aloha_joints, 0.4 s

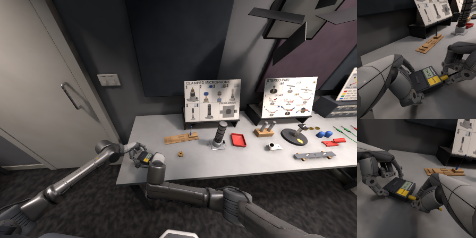R joints 33 1 -77 89 -10 -77 110, 491 208 15, 8 41 -91, 98 -18 0, 0, tips 18 46 134, 18 58 135, 7 49 68, -11 46 61. L joints 5 49 -24 111 58 -47 21, 532 289 20, -11 -41 -91, -96 27 -1, 37, tips 13 -16 131, 16 -92 133, 7 -48 68, -11 -47 60. Torso joints 801. Base. Camera 137 11 708, 75 8 -66, 11 -99 0
[0.080, 0.861, -0.425, 1.932, 1.006, -0.822, 0.359, 0.36, 0.013, -0.016, 0.131, 0.016, -0.092, 0.133, 0.007, -0.048, 0.068, -0.011, -0.047, 0.060, 0.575, 0.019, -1.350, 1.549, -0.171, -1.350, 1.922, 0.00, 0.018, 0.046, 0.134, 0.018, 0.058, 0.135, 0.007, 0.049, 0.068, -0.011, 0.046, 0.061, 0.801, 0.000, 0.000, 0.000]

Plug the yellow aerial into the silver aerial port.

[0.078, 0.857, -0.430, 1.929, 0.989, -0.825, 0.362, 0.22, 0.018, -0.054, 0.119, 0.021, -0.048, 0.122, 0.007, -0.048, 0.068, -0.011, -0.047, 0.060, 0.573, 0.012, -1.347, 1.548, -0.177, -1.376, 1.925, 0.00, 0.018, 0.045, 0.134, 0.018, 0.059, 0.135, 0.007, 0.049, 0.068, -0.011, 0.046, 0.061, 0.801, 0.000, 0.000, 0.000]
